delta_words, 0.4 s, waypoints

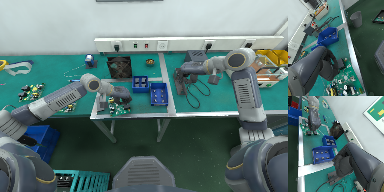R 185 413 378, -11 99 8, -78 -14 61, 0, tips 21 44 80, 17 46 124, 6 43 74, -10 40 66, -22 39 60. L -112 556 343, -1 100 0, -94 -1 -35, 0, tips 18 -40 106, 20 -51 108, 7 -43 69, -10 -40 62, -21 -40 56. Base. Head -2 54. Camera 605, 0 81 58, 100 0 0

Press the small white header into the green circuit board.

R right 0 ccw 1t500500500i499502500m500500500r500500501l500500501 L right 25 down 15 near 23t501498499i500503499m500500499r500500499l500500500 B501500500
